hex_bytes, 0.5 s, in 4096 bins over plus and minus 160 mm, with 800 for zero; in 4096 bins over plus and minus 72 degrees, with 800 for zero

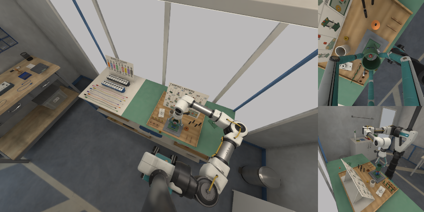R 151 947 346, 0 100 -1, -42 -1 -91, 53, tips 0 -32 199, 29 17 199, -28 17 199. Base. Camera 1134, 0 88 48, 100 0 0

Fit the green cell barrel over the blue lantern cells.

8067FC8588097FB800C7F800800800800800800800800800800800800
